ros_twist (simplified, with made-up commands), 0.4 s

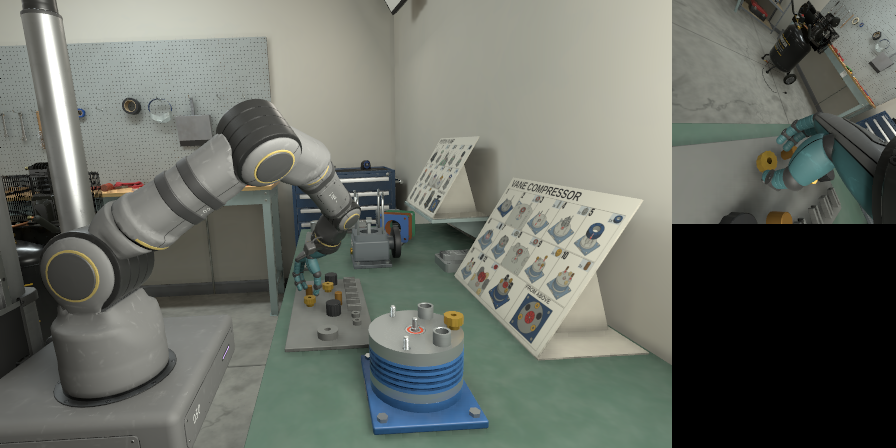R 312 343 51, 0 0 -100, -63 78 0, 38, tips 13 14 104, 20 65 105, 5 65 106. Base. Camera 360 -504 368, 2 98 -20, 100 -3 -4

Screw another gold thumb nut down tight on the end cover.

twist: {linear: {x: 0.001, y: 0.004, z: -0.038}, angular: {x: 0.00, y: 0.00, z: 0.00}}
gripper: {position: 0.039}
thumb: {thumb_x: 0.000, thumb_y: 0.000, thumb_z: 0.000}
index: {index_x: 0.000, index_y: 0.000, index_z: 0.000}
middle: {middle_x: 0.000, middle_y: 0.000, middle_z: 0.000}
cmd_vel: {linear: {x: 0.000, y: 0.000}, angular: {z: 0.000}}
